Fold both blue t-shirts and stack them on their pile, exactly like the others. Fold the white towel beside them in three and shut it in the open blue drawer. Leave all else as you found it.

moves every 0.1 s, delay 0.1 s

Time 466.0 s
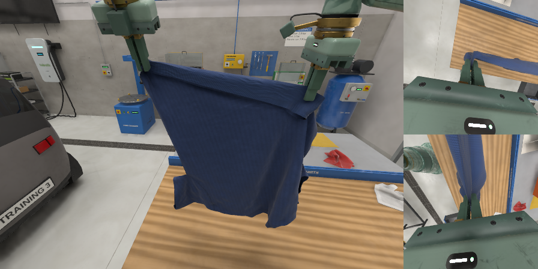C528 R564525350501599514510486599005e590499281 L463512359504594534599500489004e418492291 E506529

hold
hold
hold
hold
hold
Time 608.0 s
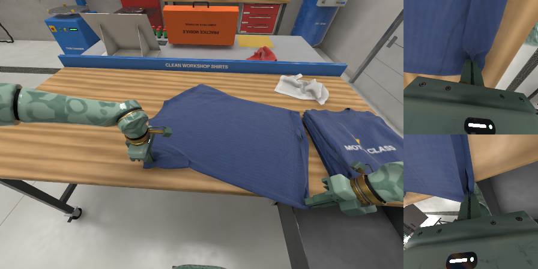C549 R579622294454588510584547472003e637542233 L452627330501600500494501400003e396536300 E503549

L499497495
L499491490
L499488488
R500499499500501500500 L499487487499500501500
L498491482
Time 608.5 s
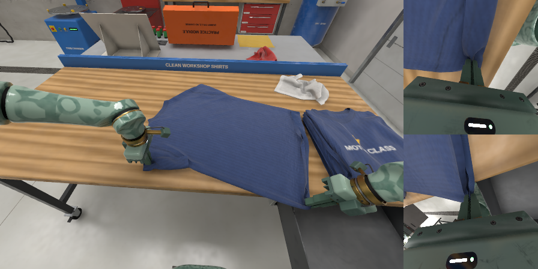C549 R579622294454588510584547471003e637542233 L452623326500600500494500400003e394535298 E503549

R499499500 L497496478
R498498500 L497499476
R498498500 L497499475
R497499500 L496499476500500500500
R496499499 L494500478
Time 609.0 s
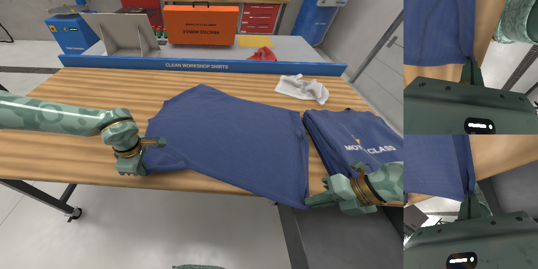C549 R578622294454588511583547471003e637542233 L450621314500600500494500400003e389533295 E503549

R495499499 L493500479
R495499499 L493500479
R495499500 L493500479
R496499500 L493500479
R496499499 L494500479
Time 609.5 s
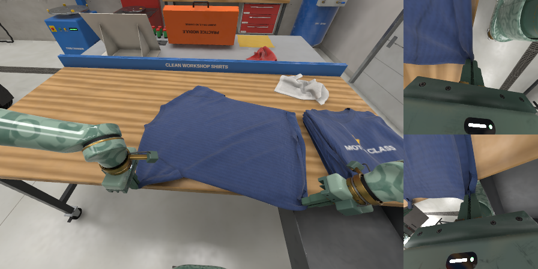C549 R575621294454588511583547471003e637542234 L446621303500600500494500400003e384533290 E503549

R495499499 L494500479
R495499499 L493500478
R495499499 L493500480
L496499488
R499500500
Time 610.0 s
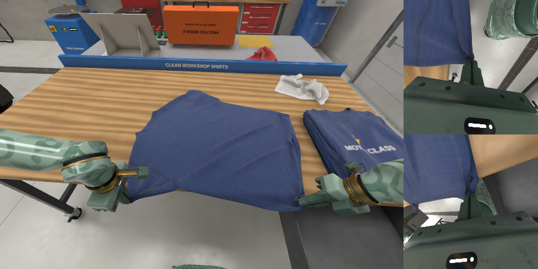C549 R573621294454588511583547471003e637542235 L443621293500600500494500400003e379535284 E503549

L500500499
hold
hold
hold
hold
B497500500
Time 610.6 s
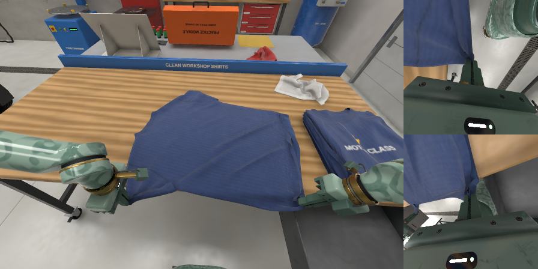C549 R573621294454588511583547471003e637543235 L443621292500600499494499400003e378535284 E503549

B486500500
B471501500
B461501500
B460501500
B469500500
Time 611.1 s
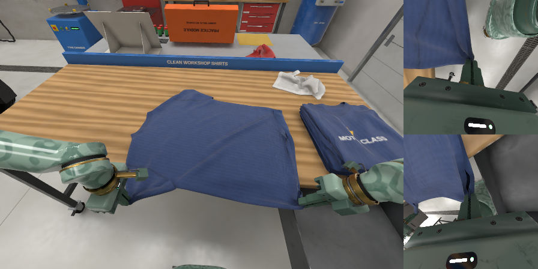C548 R573621294454588511583547471003e637543238 L443621292500600500494500400003e379535287 E503549

B485500500
hold
hold
hold
hold
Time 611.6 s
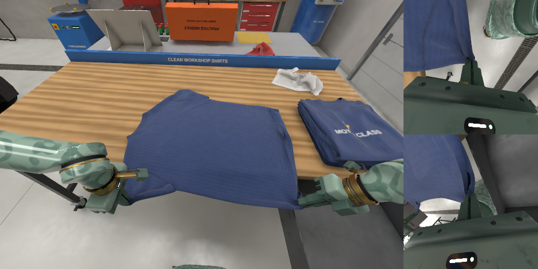C549 R573621294454588510583547471003e637542234 L443621292500600499494499400003e378535283 E503549

hold
hold
hold
hold
hold
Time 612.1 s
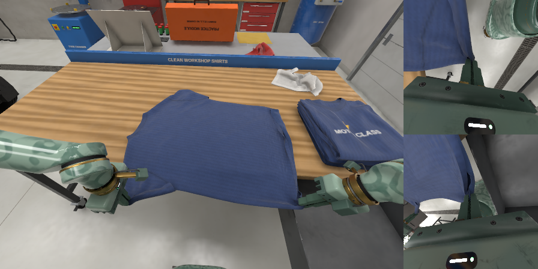C549 R573621294454588511583547471003e637543235 L443621292500600499494499400003e378535284 E503549

hold
R500496504497505500500 L501489508
R501492507494510499500 L503479515500501500500
R502490508493511499500 L504476518500502500500
R502490508493511499500 L504476519
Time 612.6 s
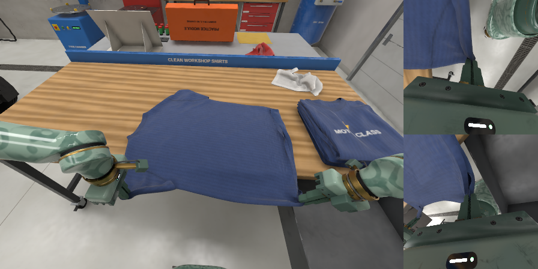C549 R573619296456589510581544461003e637543236 L444616296500600499493499400003e378532284 E503549

R501491508492512499500 L504476519500501500500
R500491508492512499500 L504476518
R501490508493512499500 L503476518501501500500
R502491508493512499500 L503477519501502500500
R502493509493513499500 L504482519
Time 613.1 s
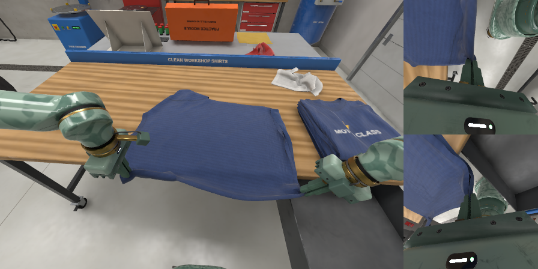C549 R574614300459591507570536438003e636542240 L446603307500600500491500400003e380525285 E503549

R501495511493515499500 L505487521500501500500
R502495512494516499500 L505490522500501500500
R502495512494515499500 L505490522
R502495511494515499500 L506490521501502500500
R502495511493516499500 L506490522
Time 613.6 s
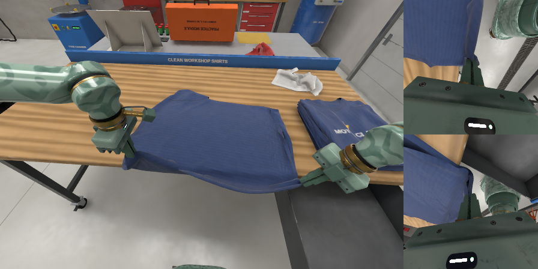C549 R575611306462592507550527417003e636542244 L449596319500600500489500401003e385521289 E503549

R502495511493516499500 L505490522500501500500
R503496511494516499500 L505490521500501500500
R502496511494515499500 L505490521
R502495511493515499500 L505489522501501500500e512492507
R502495511493516499500 L505490522500502500500
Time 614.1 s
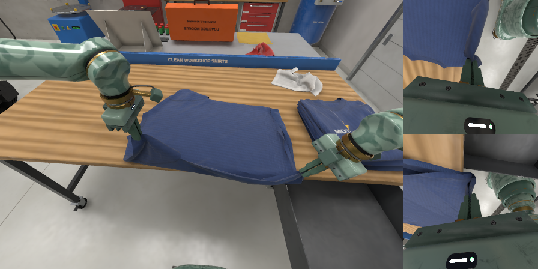C549 R576609313464593506523515404003e634543249 L451591331500600500487500401003e391519293 E503549

R502495511494516499500 L505491521
R503498510495515500500 L504497520501501500500
R502501510495515501500 L504503519502501500500
R502503509494515501500 L504506518502501499500
R502503509494515501500 L503506519502501499500
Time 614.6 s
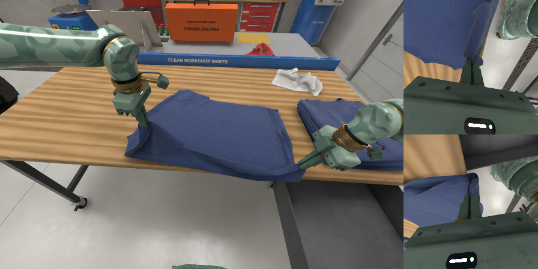C549 R578608319465594505494504400003e633543254 L454590342500600501485501401003e398517298 E503549

R502502509495515501500 L503506519502501500500
R502502509495514501500 L504505518502501500500
R502503509495514502500e498500506 L504506518502501500500
R502503510495515502500e498499506 L503506519502501500500
R503502510495515501500 L504506518502501500500
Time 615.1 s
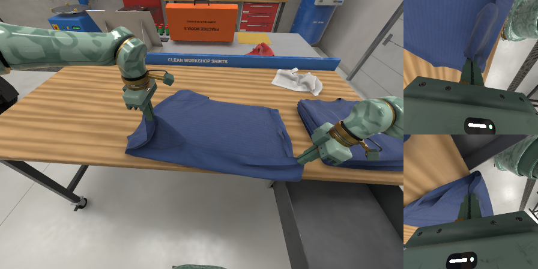C549 R579610324463593505468493406003e631544258 L456593352500600503483503402003e403520302 E503549

R503502509494515501500 L504506518502501500500
R502504507494514502500 L504509517503501500500
R502505507495514503500 L503513517503500500500
R502506507495514503500 L503515516503500500500
R502506507494514503500 L503516516504500499500
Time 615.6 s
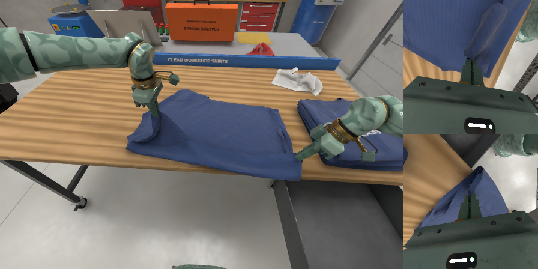C549 R580612328461592506444481419003e630545261 L458599362500600507482507402003e410524306 E503549

R502506507494514502500 L503515516504500499500
R501506507495514502500 L503515516503500500500
R502506507495514503500 L503515516503500500500
R503505506495513503500 L503515516504500500500
R502506504494512503500 L502517513504500500500
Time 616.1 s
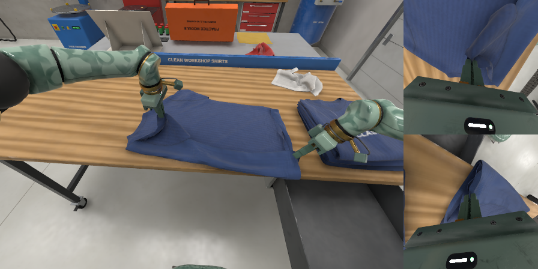C549 R581615332457590507427470439003e628547263 L460608371501599512482512402003e416531309 E503549

R502507503495512503500 L502519510504500500500
R502507503495511504500 L502520509504500500500
R502507502495511504500 L502520509503500499500
R502507502495511504500 L502520509503500499500
R502506502495510503500 L501518508504500500500
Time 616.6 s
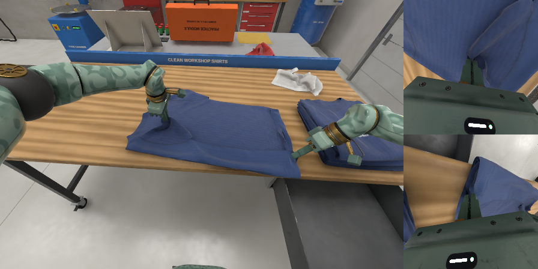C549 R582619334452588507419459459003e627550264 L461618376501598518482518403003e421539310 E503549

R501504500497507502500 L500511505
hold
hold
R500499500 L500499499
hold
hold
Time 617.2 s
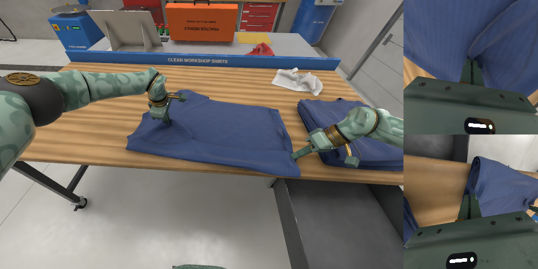C549 R583621335451587508417456467003e627551264 L461623378501598521482521404003e422543310 E503549

hold
hold
R503501500498500503500 L501501501499500500500
R505502500497501506500 L501503502498500500500
R506502500498501507500 L502505502498500500500
R507502500498501507510 L502504502498500500510
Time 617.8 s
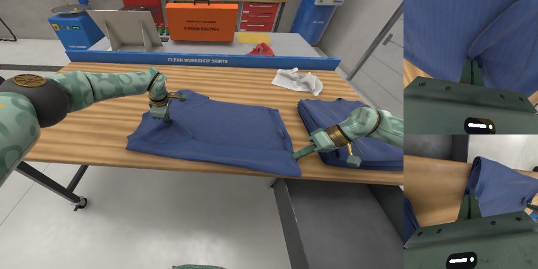C549 R584622335446584506419450468003e627552264 L461624379501598519482519403003e424544311 E503549

R505501499499501505505 L501502502498500500509
R503500499500501502511 L500500503498500500513
R503499499500500500500 L501500503498500500500
R504499500500500499512 L501500505498500500505
R508499500 L502500511501500500500
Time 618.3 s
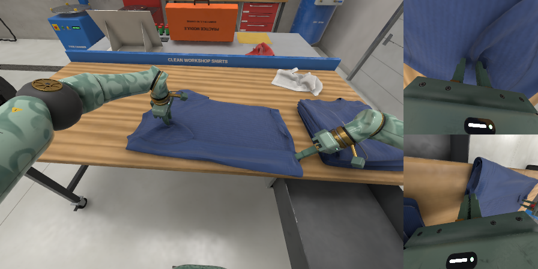C549 R587622335441581505422445469003e627553264 L462625381501599515482515403025e429546311 E503549

R513499499500500498500 L503500517503500500500
R515499498500500498500 L504500520504500500500
R514499499499500498504 L504500520505500500500
R509493500500498496500 L501495513504498500500
R503485501502495493504 L497487505503494499503
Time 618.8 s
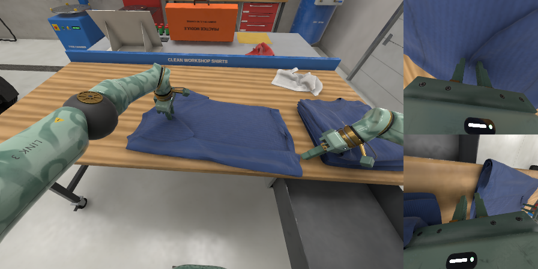C549 R593621335444583505420448470019e627552264 L464625390502598520482520404025e445552310 E503549

R499478501503494491500 L494481501503491498500
R498477501503493490503 L494481498503491497500
R498478501502493490500 L495481498503491497500
R499478502502493490500 L495481499502491498500
R500479503503490492500 L492481497501490498500
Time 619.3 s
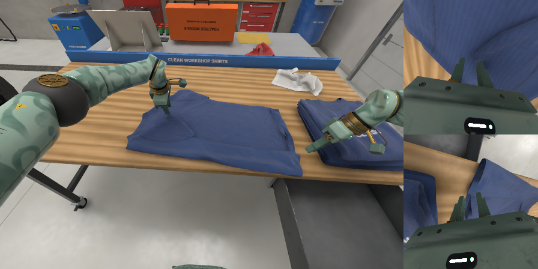C549 R593609336461592503417466457026e628545264 L461615390501597525500525403028e432543312 E503549

R501481503503487494504e497487508 L489481493499488497503
R502483503503484494500 L487481491498486496500
R503483503504484495500 L486481490498485496500
R503483503504484495500 L486481490498485497500
R503483503503484495504 L486481490498486497504
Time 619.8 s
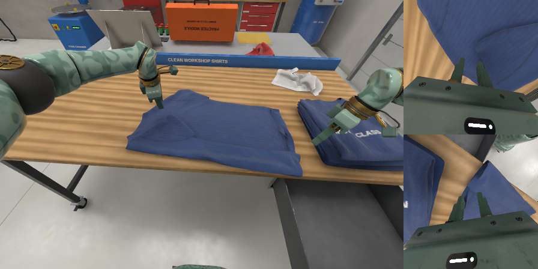C549 R594601337469595500427477436030e627540267 L455606386501597524524523406028e423536310 E503549

R503484504503484494500 L486482490498486497500
R503484504503484494500 L486482491498486497500
R503483503503484495500 L486482490498486497500
R504483503503484495504 L486481490498486497500
R503483504504484494500 L486481490498485497500
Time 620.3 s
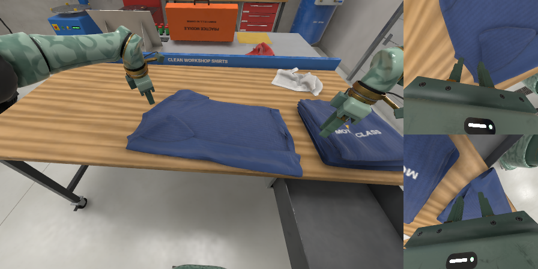C549 R596591339481598498450489414038e625534270 L446595381500598521552518416032e412528307 E503549

R502483504504484495500 L486482490498485496500
R503483504503484495500 L486482491498486496500
R504483504503484494500 L486482491498486497500
R503487503503488496500 L490486493498489498500
R501494501501494498503 L496493496
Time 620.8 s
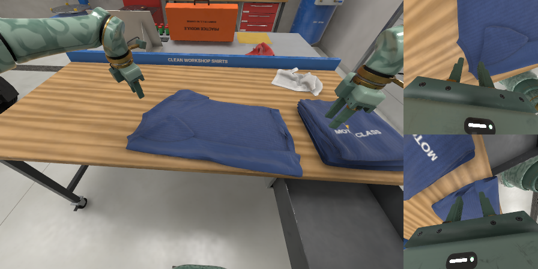C549 R598583342491600500474498403038e623529272 L440586377501598518571512431032e406523304 E503549

hold
hold
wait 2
L500500499
B501500500
B503500500
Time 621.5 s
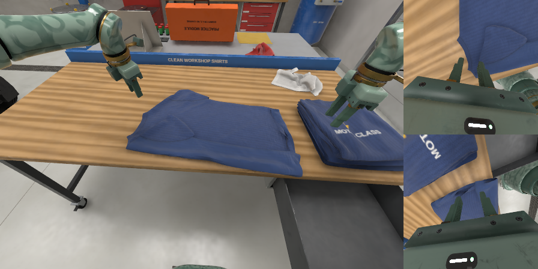C549 R598582342492600500477498403041e623528272 L439585376501598517573511432032e405522303 E503549

B506500500
B508500500
B510500499
B512500499
B514500499
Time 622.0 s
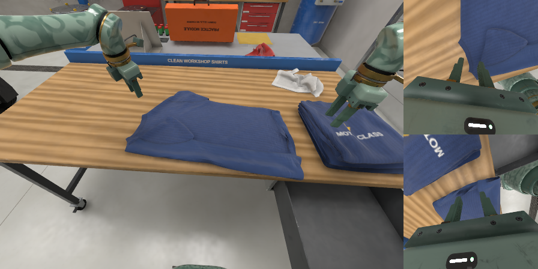C549 R598582342492600500477498403041e623528272 L439585376501598517573511432032e405522303 E503549

B515499500
B517499499
B519500499
B520500499
B521500499
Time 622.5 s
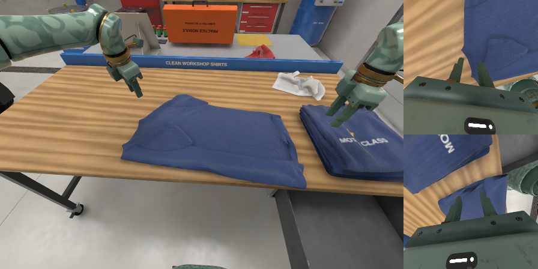C549 R598582342492600500477498403041e623528273 L439585376501598517573511432032e405522303 E503549

B522499499
B522499499
B523500499
B524500499
B524500499
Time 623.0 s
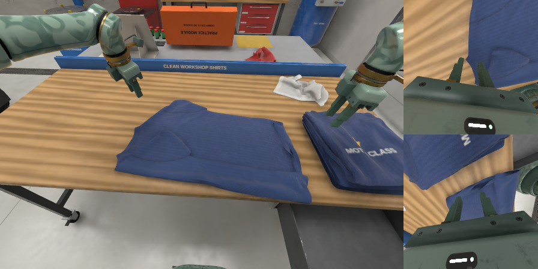C549 R598582342492600500477498403041e623528272 L439585376501598517573511432032e405522303 E503549

B523499499
B523499499
B523500499
B522500499
B521500499
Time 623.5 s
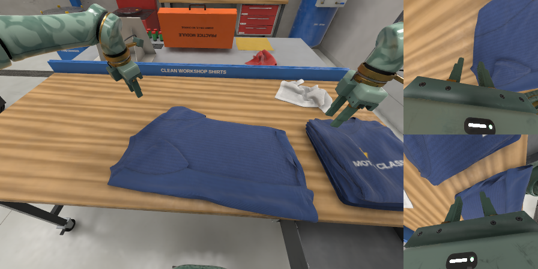C549 R598582342492600500477498403041e623528272 L439585376501598517573511432032e405522303 E503549

B520500499
B519500499
B518499500
B516499500
B514500499
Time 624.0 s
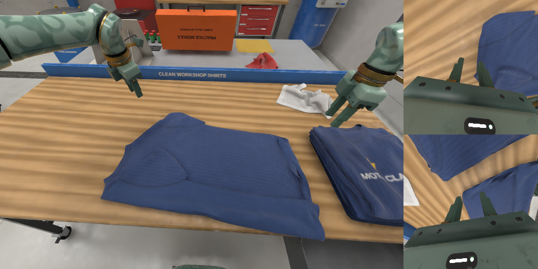C549 R598582342492600500477498403041e623528272 L439585376501598517573511432032e405522303 E503549

B512500499
B510500500
B508500500
B506500499
B504500499
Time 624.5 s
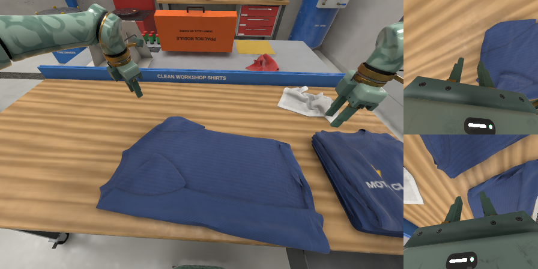C549 R598582342492600500477498403041e623528272 L439585376501598517573511432032e405522303 E503549

hold
hold
hold
R496505499 L505505500501496499503
R493512499500499499497 L510512502501492498500
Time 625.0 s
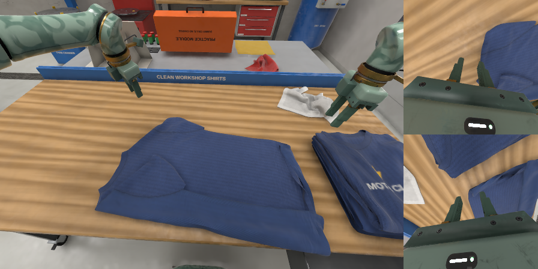C549 R598582342492600500477498403041e623528272 L439585376501598517573511432032e405522303 E503549

R490517499500498499500 L513517503502490497500
R488520500500498499500 L515519504503488497500
R486522499500498498500 L517522504503486496500
R485524499500498498500 L519524505502485496503
R485526499501498498500 L520526505503484496500
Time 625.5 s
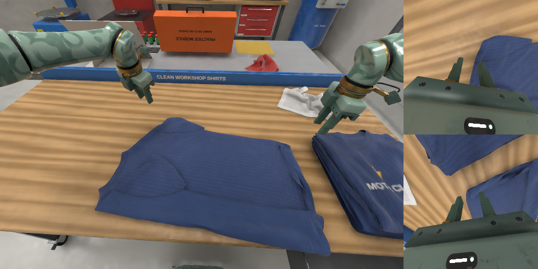C549 R592592342494600500480499402038e622532275 L447595378502598521585509449035e408528305 E503549

R484527499501497498500 L521526505503483496500
R484525499500497498500 L521525504503484495500
R485524499500498498500 L519525505504484495503
R486523499500498499500 L517523504503485496500
R487521499500498499500 L516521503502487497500
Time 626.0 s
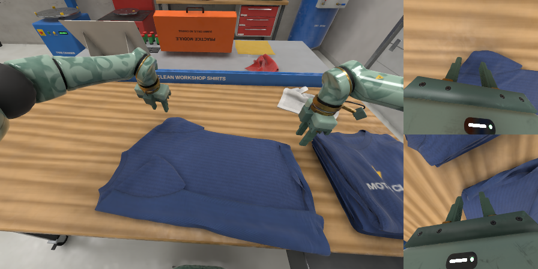C549 R584606342498600500484500401038e618538279 L458609381502596527597504477041e415538309 E503549

R490517499500498499500 L514517503502489497500
R491514499501498499500 L511514503502491498500
R495507499 L506507501502495499500
R498502500
L500499499
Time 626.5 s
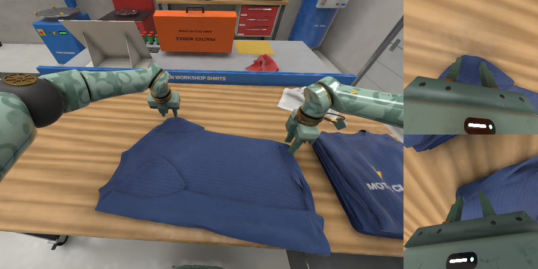C549 R579615342500600500487500401038e616542282 L464618382501595531600500496041e422544310 E503549

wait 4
R500499499
hold
hold
R501506499 L501506500
R501512498499499499500 L502512500
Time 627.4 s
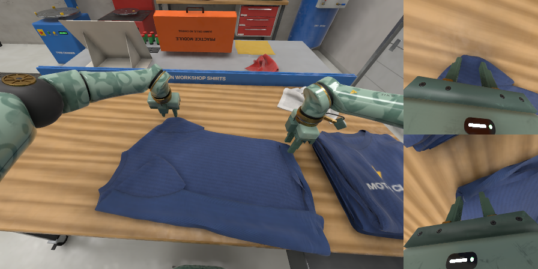C549 R579615342500600500487500401038e616542282 L464618382501595531600500496041e422544310 E503549

R502515497499498499500 L503515500
R502513497500497500500 L502513500500500499500
R501508498 L501508499
R500502499 L501502499500500500500
R500500500500500500497
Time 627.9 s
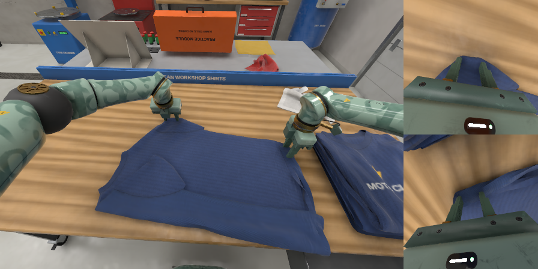C549 R579621341500600500491500400038e615545282 L465624383502595531600499496041e424548310 E503549

hold
hold
hold
R500499499
hold
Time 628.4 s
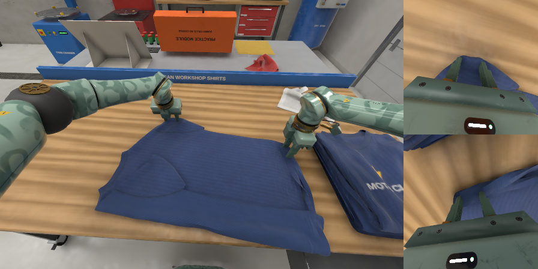C549 R579621341500600500491500400036e615545282 L465625383501595531600500496041e424548310 E503549

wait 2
L500500499
R500501499 L500502499
L499503500
R500501500 L500503500
R499501500 L500503499
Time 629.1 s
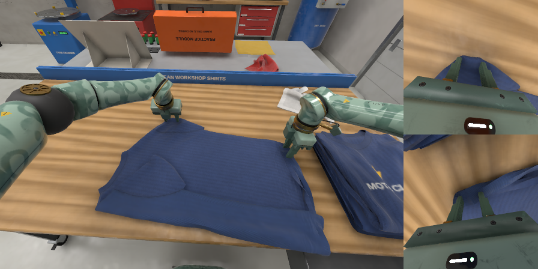C549 R579622341500600500491500400035e615546282 L465626383501595531600500496041e425549310 E503549

R499501499 L500503499
R500501499 L500503500
L500503500
R500501500
hold
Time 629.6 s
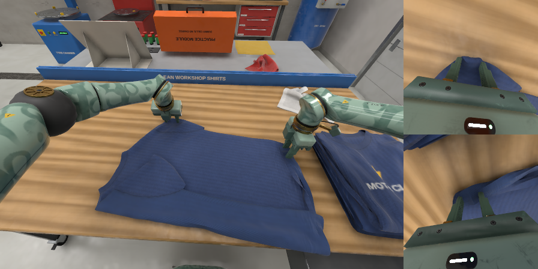C549 R579622341500600500491500400035e615546282 L465627383502595531600500496041e425549310 E503549

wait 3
R500500500
R500501500
R500502500 L500503500
hold
R500501500
